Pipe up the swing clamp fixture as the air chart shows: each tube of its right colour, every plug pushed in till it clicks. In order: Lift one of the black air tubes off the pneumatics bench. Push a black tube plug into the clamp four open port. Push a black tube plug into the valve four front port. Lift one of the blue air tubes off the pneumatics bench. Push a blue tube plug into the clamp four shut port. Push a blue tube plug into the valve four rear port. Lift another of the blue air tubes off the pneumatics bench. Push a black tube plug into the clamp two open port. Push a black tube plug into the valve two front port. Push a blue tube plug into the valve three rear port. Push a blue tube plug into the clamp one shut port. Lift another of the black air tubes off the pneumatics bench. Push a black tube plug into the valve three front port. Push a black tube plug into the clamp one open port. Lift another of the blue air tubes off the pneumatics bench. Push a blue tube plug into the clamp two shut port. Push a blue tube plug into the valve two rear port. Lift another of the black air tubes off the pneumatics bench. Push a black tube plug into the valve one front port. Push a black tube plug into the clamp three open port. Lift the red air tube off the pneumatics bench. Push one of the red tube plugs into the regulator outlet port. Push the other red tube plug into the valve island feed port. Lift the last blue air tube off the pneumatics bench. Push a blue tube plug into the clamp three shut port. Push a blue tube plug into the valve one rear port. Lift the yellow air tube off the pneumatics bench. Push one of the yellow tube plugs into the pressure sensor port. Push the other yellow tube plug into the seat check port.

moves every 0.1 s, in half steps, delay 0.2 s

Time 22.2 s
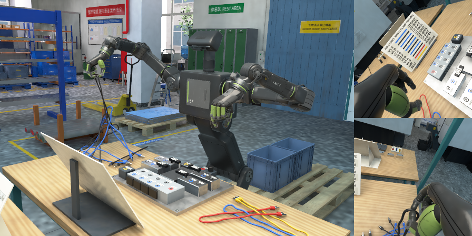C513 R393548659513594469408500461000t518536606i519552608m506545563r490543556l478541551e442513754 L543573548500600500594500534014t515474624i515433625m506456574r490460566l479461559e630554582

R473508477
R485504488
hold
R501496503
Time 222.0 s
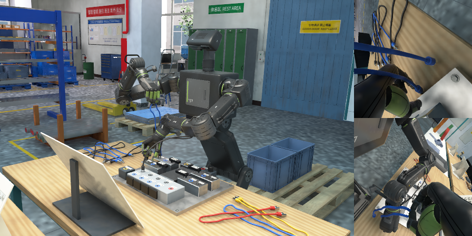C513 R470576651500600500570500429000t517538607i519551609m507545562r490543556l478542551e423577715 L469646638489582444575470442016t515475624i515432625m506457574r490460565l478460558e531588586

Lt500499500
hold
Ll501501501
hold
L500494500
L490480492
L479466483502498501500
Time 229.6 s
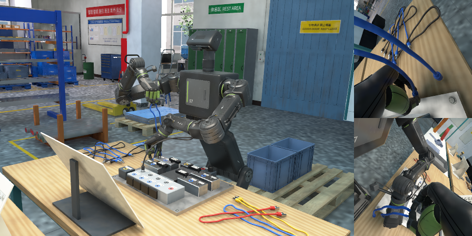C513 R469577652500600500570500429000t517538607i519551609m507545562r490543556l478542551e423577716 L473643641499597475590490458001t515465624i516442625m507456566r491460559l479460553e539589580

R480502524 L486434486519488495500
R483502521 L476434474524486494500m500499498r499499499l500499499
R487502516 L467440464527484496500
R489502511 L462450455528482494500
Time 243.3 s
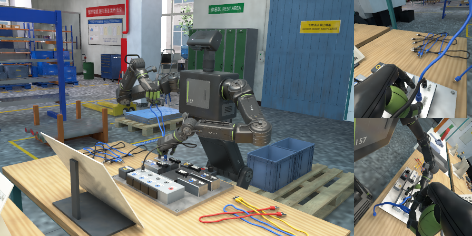C513 R469578657500600500570500429000t517538607i519551609m507545562r490543556l478542551e424578722 L488626615502586551600500497021t515480624i515432625m506457574r490459565l479461560e584586569

R500498500 L431490506499532502500t500495500
L431494512497532501500
L431498512496532500500
L433500513497532501500
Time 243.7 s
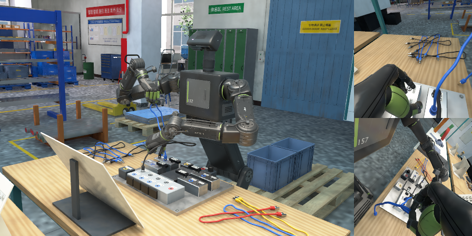C513 R469578657500600500570500429000t517538607i519551609m507545562r490543556l478542551e424578722 L475624614512586550597500476016t515476624i515432625m506457574r490460566l479461560e565587570

L435502513498532499500e397490533
L442502512497524501500e412486532
L454502508497514501500
L475502503500506500500
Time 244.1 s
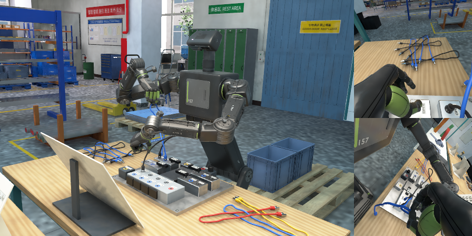C513 R469578657500600500570500429000t517538607i519551609m507545562r490543556l478542551e424578722 L459624617524587544588500452015t515474624i515432625m506457574r490460566l479461560e543586576

hold
L504498500499500502500
L504498500
hold
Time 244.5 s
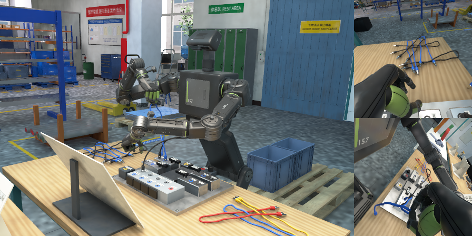C513 R469578657500600500570500429000t517538607i519551609m507545562r490543556l478542551e424578722 L456625618526586543586500449015t515474624i515432625m506457574r490460566l479461560e539585579

hold
hold
hold
L509502527499494504500
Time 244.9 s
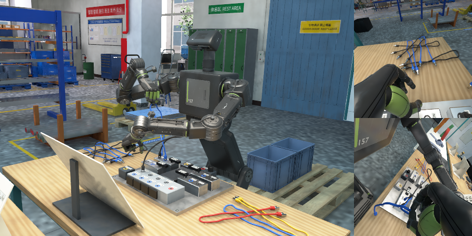C513 R469578657500600500570500429000t517538607i519551609m507545562r490543556l478542551e424578722 L456625618525587543586500449015t515474624i515432625m506457574r490460566l479461560e539585579

L516508558495490507500
L525514578494488510500
L532516588493484512500
L548518587492484514500
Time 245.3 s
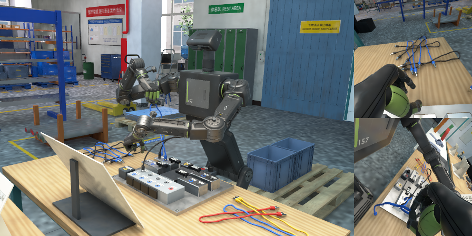C513 R469578657500600500570500429000t517538607i519551609m507545562r490543556l478542551e424578722 L458627625520588542589502454015t515474624i515432625m506457574r490460566l479461560e544588578

L563518582492484514500
L573518567493486512500e549518491
L575514550494488510500
L565512536495490507500
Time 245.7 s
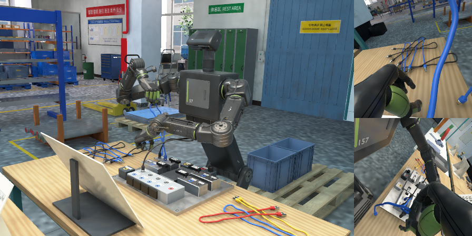C513 R469578657500600500570500429000t517538607i519551609m507545562r490543556l478542551e424578722 L470632645505593537594509466015t515474624i515432625m506457574r490460566l479461560e554593576

L553510525497494503500
L530506512
L511500504500500500500
hold
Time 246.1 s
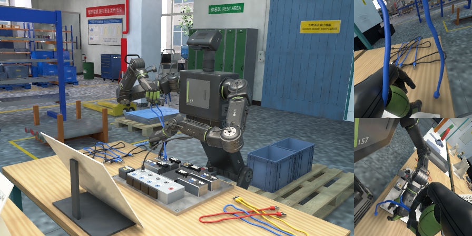C513 R469578657500600500570500429000t517538607i519551609m507545562r490543556l478542551e424578722 L480634650500594535595511471015t515474624i515432625m506457574r490460566l479461560e561597576

hold
hold
hold
hold
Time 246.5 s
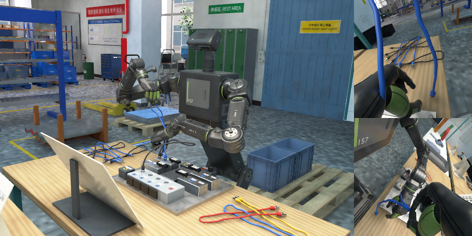C513 R469578657500600500570500429000t517538607i519551609m507545562r490543556l478542551e424578722 L480634650500594535595511470015t515474624i515432625m506457574r490460566l479461560e561597576

hold
hold
L498510521502502507500
L498524538505504510500
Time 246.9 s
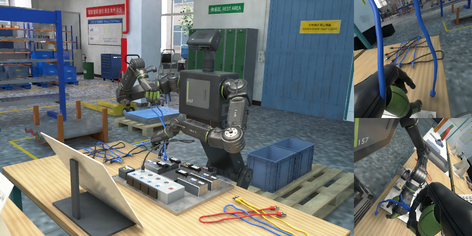C513 R469578657500600500570500429000t517538607i519551609m507545562r490543556l478542551e424578722 L480634650500594535595511470015t515474624i515432625m506457574r490460566l479461560e561597576

L513536533505504510500
L527540519503504510500
L527534519502502507500
L518524524
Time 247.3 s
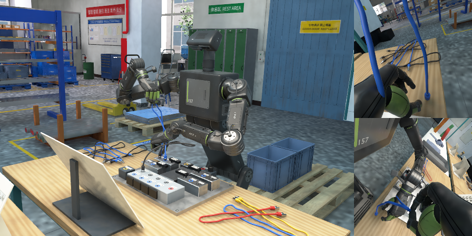C513 R469578657500600500570500429000t517539607i519552609m507545562r490543556l478542551e424578722 L481639655496592538593517468015t515474624i515432625m506457574r490460566l479461560e564603579

Rt502509495 L507508520
L503502508
Ri502492494
hold
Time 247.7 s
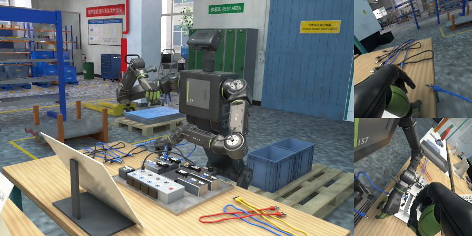C513 R469578657500600500570500429000t517541606i519550608m507545562r490543556l478542551e424578722 L484643659494592538593519467015t515474624i515432625m506457574r490460566l479461560e566606582

hold
Rt502507496i502494495m500500499r500501499l500500499
Rt501501499i501499498m500500498r500501498l500501498 L503498499
Ri501499499m500499501r500500501l501500500
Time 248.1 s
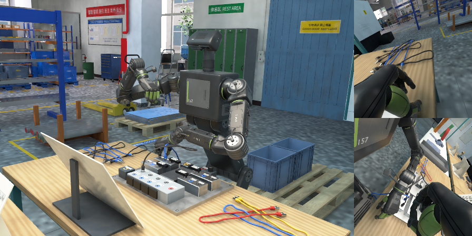C513 R469578657500600500570500429000t517541606i519550608m507545562r490543556l478542551e424578722 L483643659494592538593520468015t515474624i515432625m506457574r490460566l479461560e566606582

Rt501500500i501499499m500499504r500499503l501499503 L503498499
Ri500499499m500499505r500499504l501498504
Rm500499504r500499503
hold
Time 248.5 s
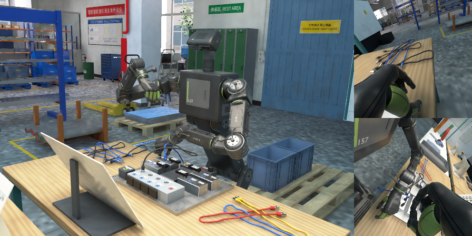C513 R469578657500600500570500429000t517540605i520551608m507544564r490542557l478541552e424578722 L484643659494592538593520468015t515474624i515432625m506457574r490460566l479461560e566606581

Rm500500502l500500501
Rr500500501
hold
hold
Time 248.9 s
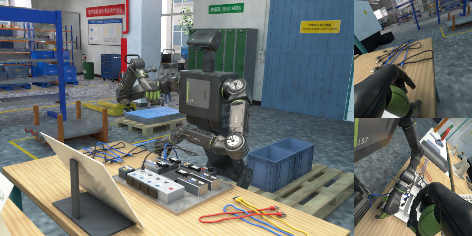C513 R469578657500600500570500429000t517540605i520552608m507544567r490542560l478541554e424578722 L484643659494592538593520468015t515474624i515432625m506457574r490460566l479461560e566606581

hold
hold
hold
hold
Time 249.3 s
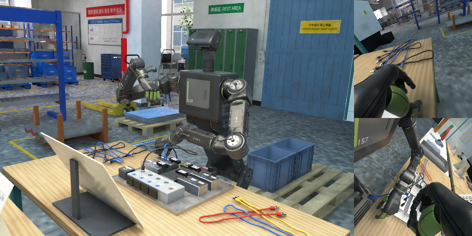C513 R469578657500600500570500429000t517540605i520552608m507544568r490542560l478541555e424578722 L484643659494592538593520468015t515474624i515432625m506457574r490460566l479461560e566606581

hold
Lt500497500i500504500
hold
Li500505500
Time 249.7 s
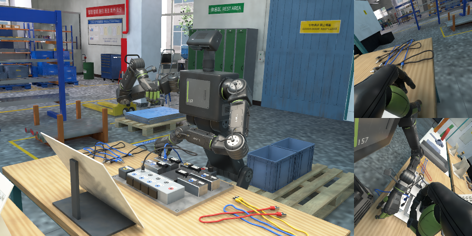C513 R469578657500600500570500429000t517540605i520552608m507544568r490542560l478541555e424578722 L484643659494592538593520468015t515474624i515432625m506457574r490460566l479461560e566606581

Lt500497500i500505500
Li501505500
Lt500497500i501505500
Ri500498499 Lt500497500i501505500
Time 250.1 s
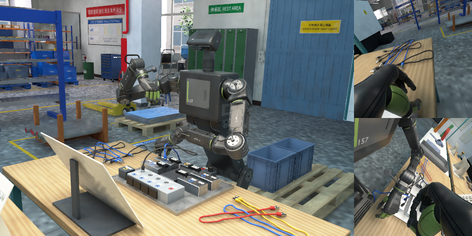C513 R469578657500600500570500429000t517540605i520552608m507544568r490542560l478541555e424578722 L484643659494592538593520468008t515471624i515438625m506457574r490460566l479461560e566606581

Lt500497500i500505500
Lt500497500i500505500
Lt499497500i500505500
Lt500497501i501505500
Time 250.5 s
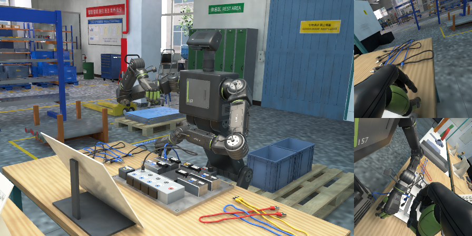C513 R469578657500600500570500429000t517540606i519552608m507544568r490542560l478541555e424578722 L484643659494592538593520468002t515467624i516444626m506457574r490460566l479461560e566606581

Lt500497500
Lt500495499i501507498m500500499r500500499l500500499
Lt501485495i502515494m500500497r500500497l500500498
Lt502477491i504522490l501500497
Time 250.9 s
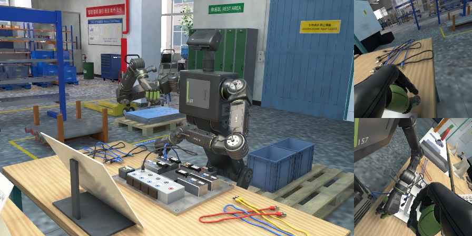C513 R469578657500600500570500429000t517540606i519551608m507544568r490542560l478541555e424578722 L484643659494592538593520468000t515464624i517450625m506457574r490460566l479461560e566606581

Lt502484495i503514494m500500497r500500497l501499497
Lt501493498i501504498m500500497r500500497l501499497
Lt501497499i501500500m500500497r500500497
Lm500500497l500500498
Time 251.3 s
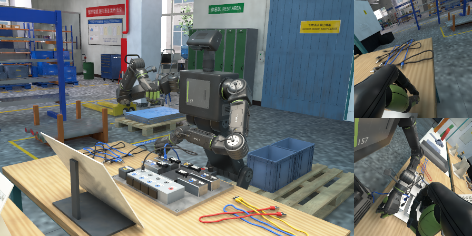C513 R469578657500600500570500429000t517540606i519551608m507544568r490542560l478541555e424578722 L484643659494592538593520468000t514462624i517453624m506457571r491460563l479461556e566606581

Lt501500499i500498500m500500499l500500499
Lt501507500i499490501m500500503r500500502l500500502
Lt500512501i498483501m500500506r499500504l500502503
Lt500512501i498484500
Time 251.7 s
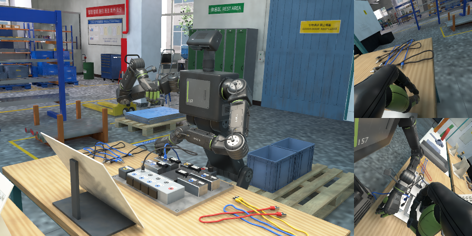C513 R469578657500600500570500429000t517540606i519551608m507544568r490542560l478541555e424578722 L484643659494592538593520468000t515463623i517448625m506457569r491460561l479460555e566606581

Lr500500502l500500502
Lt500503500i499496500r500500502l500500501
Ll500500501
Ll500500501
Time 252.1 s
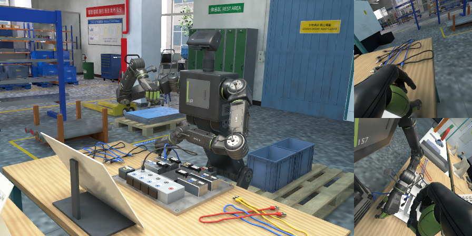C513 R469578657500600500570500429000t517540606i519551608m507544568r490542560l478541555e424578722 L484643659494592538593520468015t515474624i516432625m506457574r490460564l479462558e566606581

Lr500499501
hold
Lt500499500
hold
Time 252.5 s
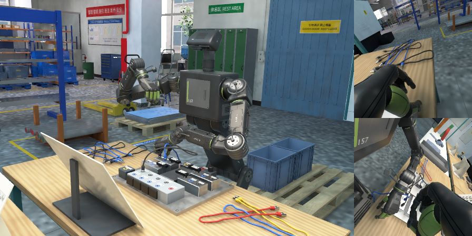C513 R469578657500600500570500429000t517540606i519551608m507544568r490542560l478541555e424578722 L484643659494592538593520468016t515475624i515431626m506457574r490460566l478462559e566606581

hold
hold
hold
hold
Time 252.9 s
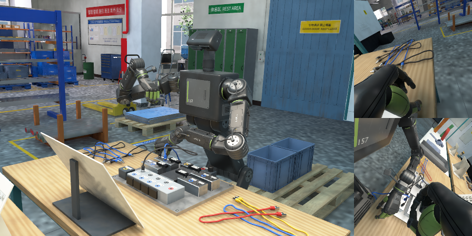C513 R469578657500600500570500429000t517540606i519551608m507544568r490542560l478541555e424578722 L484643659494592538593520468015t515474624i515431626m506457574r490460566l478462559e566606581

hold
hold
hold
hold
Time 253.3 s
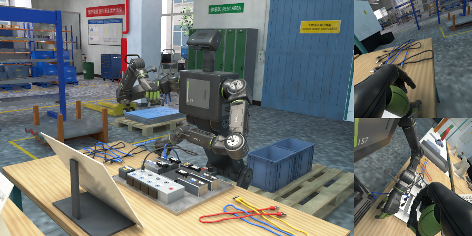C513 R469578657500600500570500429000t517540606i519551608m507544568r490542560l478541555e424578722 L484643659494592538593520468015t515474624i515431626m506457574r490460566l478462559e566606581

hold
hold
hold
L501498498
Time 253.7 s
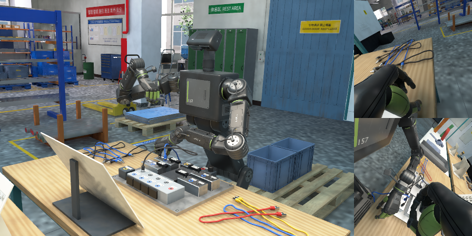C513 R469578657500600500570500429000t517540606i519551608m507544568r490542560l478541555e424578722 L484643659494592538593520468015t515474624i515431626m506457574r490460566l478462559e566606581

L494494483
L484486464501500498500
L464474456502504494500
L444464457504508491500
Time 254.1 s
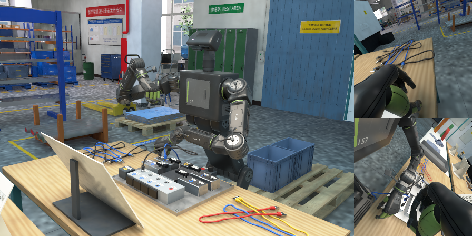C513 R469578657500600500570500429000t517540606i519551608m507544568r490542560l478541555e424578722 L482643656494592538593520468015t515474624i515431626m506457574r490460566l478462559e565603579

L425452460505510487500
L419444464507512483500
L433438461507514483500
L464440456507514483500
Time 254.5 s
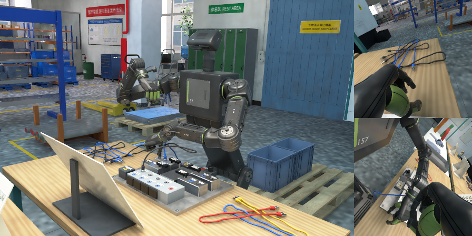C513 R469578657500600500570500429000t517540606i519551608m507544568r490542560l478541555e424578722 L469634647504591541592513462015t515474624i515431626m506457574r490460566l478462559e550591576

L512460458504514484500
L554482465503512486500
L565496471504508491500
L555502480502506494500e536496484
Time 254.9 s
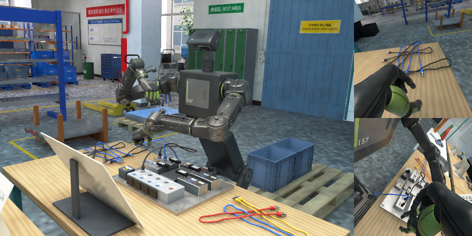C513 R469578657500600500570500429000t517540606i519551608m507544568r490542560l478541555e424578722 L466625639520588543588503453015t515474624i515431626m506457574r490460566l478462559e548585574

L531502491
hold
L502498501501500498500
hold
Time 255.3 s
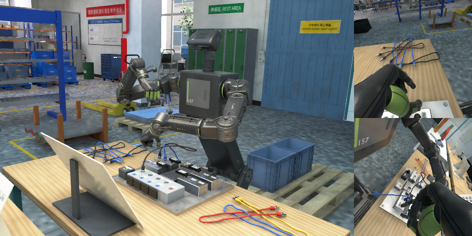C513 R469578657500600500570500429000t517540606i519551608m507544568r490542560l478541555e424578722 L475625635524587543586501450015t515474624i515431626m506457574r490460566l478462559e553584571

L502498501
hold
hold
hold
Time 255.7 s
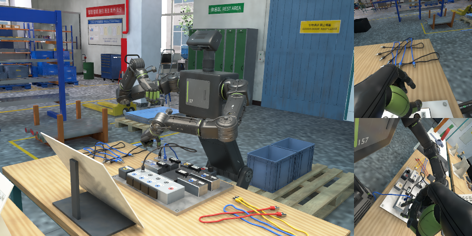C513 R469578657500600500570500429000t517540606i519551608m507544568r490542560l478541555e424578722 L475625635525587543586500450015t515474624i515431626m506457574r490460566l478462559e553584571

hold
hold
hold
hold
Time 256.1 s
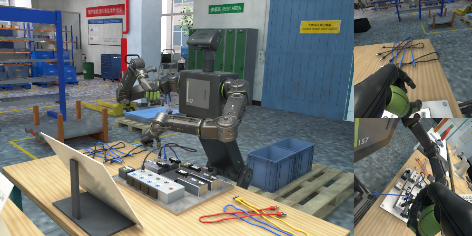C513 R469578657500600500570500429000t517540606i519551608m507544568r490542560l478541555e424578722 L475625635525587543586500450015t515474624i515431626m506457574r490460566l478462559e553584571

hold
hold
hold
hold
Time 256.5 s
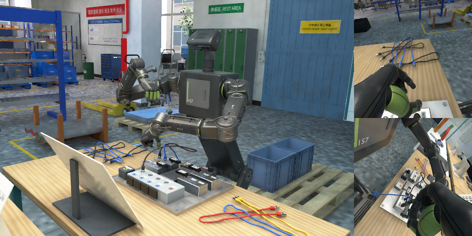C513 R469578657500600500570500429000t517540606i519551608m507544568r490542560l478541555e424578722 L475625635525587543586500450015t515474624i515431626m506457574r490460566l478462559e553584571

hold
hold
hold
hold
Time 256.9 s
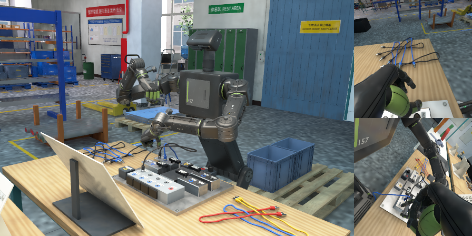C513 R469578657500600500570500429000t517540606i519551608m507544568r490542560l478541555e424578722 L475625635525587543586500450015t515474624i515431626m506457574r490460566l478462559e553584571

hold
hold
hold
hold
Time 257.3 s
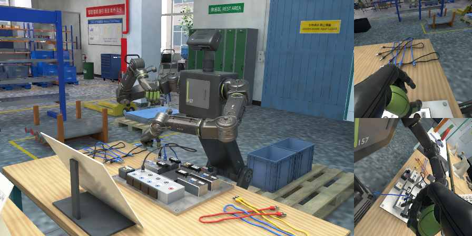C513 R469578657500600500570500429000t517540606i519551608m507544568r490542560l478541555e424578722 L475625635525587543586500450015t515474624i515431626m506457574r490460566l478462559e553584571

hold
hold
hold
hold
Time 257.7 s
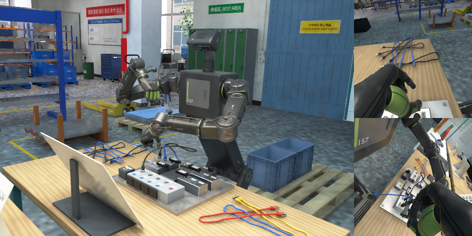C513 R469578657500600500570500429000t517540606i519551608m507544568r490542560l478541555e424578722 L475625635525587543586500450015t515474624i515431626m506457574r490460566l478462559e553584571

hold
R504506501
R504512501
R502514501
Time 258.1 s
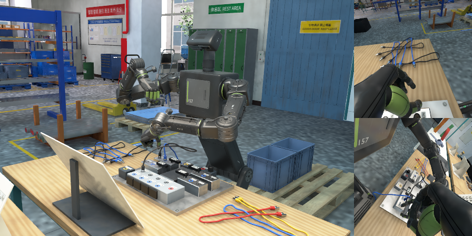C513 R469578657500600500570500429000t517540606i519551608m507544568r490542560l478541555e424578722 L475625635525587543586500450015t515474624i515431626m506457574r490460566l478462559e553584571

R502512501
R502506501
hold
hold
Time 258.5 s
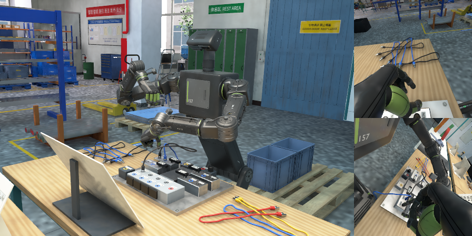C513 R469581657500600500570500429000t517540606i519551608m507544568r490542560l478541555e424580724 L475625635525587543586500450015t515474624i515431626m506457574r490460566l478462559e553584571

hold
hold
hold
hold
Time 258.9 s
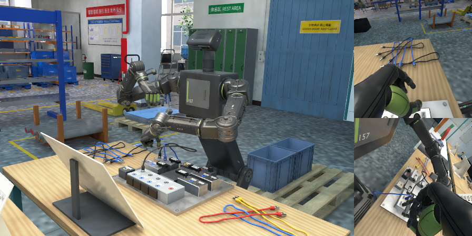C513 R469581657500600500570500429000t517540606i519551608m507544568r490542560l478541555e424580724 L475625635525587543586500450015t515474624i515431626m506457574r490460566l478462559e553584571

hold
hold
hold
hold
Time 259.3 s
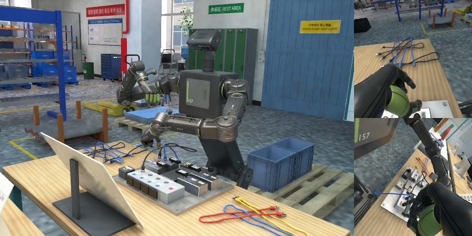C513 R469581657500600500570500429000t517540606i519551608m507544568r490542560l478541555e424580724 L475625635525587543586500450015t515474624i515431626m506457574r490460566l478462559e553584571

hold
hold
L485484494
R507502498t500498500i500503500m499500502r500499501l501500501 L465472486
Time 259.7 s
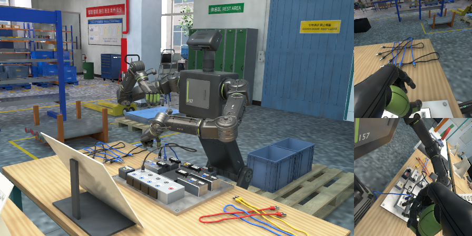C513 R469581657500600500570500429000t517540606i519551608m507544568r490542560l478541555e424580724 L475625635525587543586500450015t515474624i515431626m506457574r490460566l478462559e553584571

R518514492497496503500t500492501i499510500r500498503l501498503 L446470475
R534528483493492508500t500488502i498514500m499501504r500499505l500499504 L435474464
R551540473489490511500t500489502i498512500m500500502l500499504 L429484451
R562550466485488511500t500495500m500500502r500500502l500500502 L430496443
